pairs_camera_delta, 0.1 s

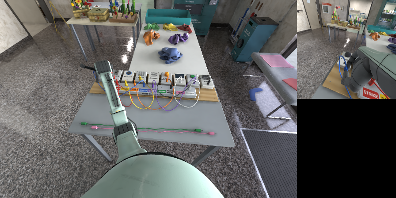R -337 -137 854, -47 52 72, 9 -78 62, 1, tips 23 41 129, 25 68 131, 8 54 75, -14 52 67. Base. Camera 678, 0 -63 -77

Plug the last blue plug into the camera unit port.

position x=-11 y=-33 z=+35 rotation rx=+1.2 ry=-3.7 rz=+3.0 grip=-1 thumb thumb_x=+2 thumb_y=+15 thumb_z=-8 index index_x=+2 index_y=-16 index_z=-10 middle middle_x=+0 middle_y=+0 middle_z=+0 ring ring_x=+0 ring_y=+0 ring_z=-1 | base forward=+0 left=+0 turn_left=+0.0
